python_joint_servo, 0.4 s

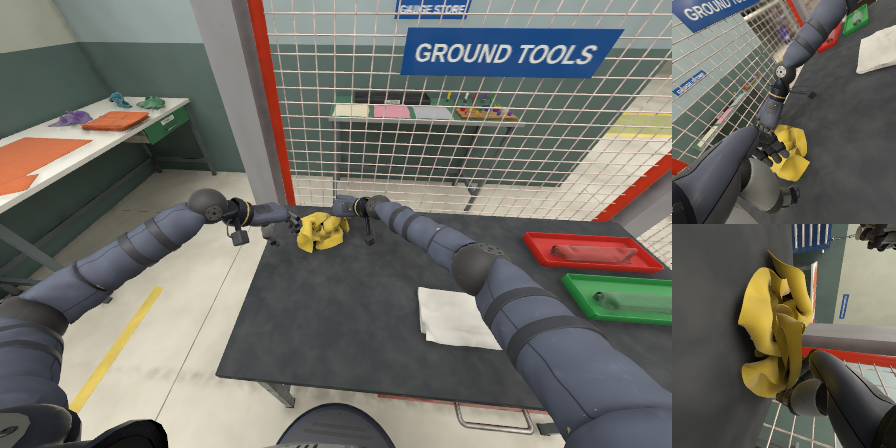R joints 67 4 -83 38 102 -21 -96, 762 35 882, 74 2 -67, -2 100 1, 0, tips 14 47 124, 22 54 127, 3 45 124, -12 47 122, -28 49 109. L joints 44 56 -46 110 74 -53 -8, 537 184 976, 12 -13 -98, -65 74 -18, 40, tips 15 -19 125, 21 -74 126, 4 -74 125, -13 -75 121, -27 -77 109. Torso joints 734. Base. Head 5 45. Camera 131 7 1448, 70 6 -71, 9 -100 0
right.servo_j([1.173, 0.073, -1.453, 0.665, 1.789, -0.362, -1.683])
right.gripper.move(0.000)
right.move_thumb(0.014, 0.047, 0.124)
right.move_index(0.022, 0.054, 0.127)
right.move_middle(0.003, 0.045, 0.124)
right.move_ring(-0.012, 0.047, 0.122)
right.move_little(-0.028, 0.049, 0.109)
left.servo_j([0.766, 0.970, -0.809, 1.912, 1.287, -0.934, -0.137])
left.gripper.move(0.040)
left.move_thumb(0.015, -0.019, 0.125)
left.move_index(0.021, -0.074, 0.126)
left.move_middle(0.004, -0.074, 0.125)
left.move_ring(-0.013, -0.075, 0.121)
left.move_little(-0.027, -0.077, 0.109)
torso.move(0.734)
base.move(0.000, 0.000, 0.000)
head.move(0.086, 0.786)

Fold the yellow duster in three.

right.servo_j([1.211, 0.107, -1.522, 0.741, 1.730, -0.345, -1.532])
right.move_thumb(0.020, 0.079, 0.105)
right.move_index(0.019, 0.032, 0.116)
right.move_middle(0.005, 0.038, 0.120)
right.move_ring(-0.012, 0.048, 0.122)
right.move_little(-0.028, 0.050, 0.109)
left.move_index(0.021, -0.075, 0.126)
left.move_little(-0.028, -0.077, 0.109)
